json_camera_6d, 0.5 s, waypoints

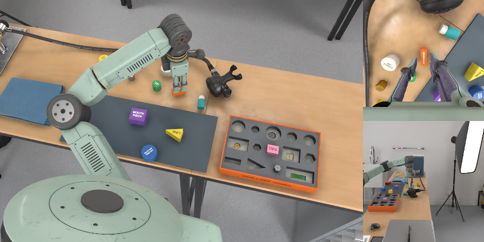R -11 -127 1124, 2 47 88, 24 86 -46, 31. Camera 1000, -2 -46 -89
{"arm": {"position": [-0.011, -0.127, 1.124], "rotation": [0.971, -0.220, 0.096, 0.239, 0.855, -0.460], "gripper": 0.031}}

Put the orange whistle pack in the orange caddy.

{"arm": {"position": [-0.010, -0.113, 1.147], "rotation": [0.969, -0.227, 0.100, 0.248, 0.854, -0.458], "gripper": 0.031}}
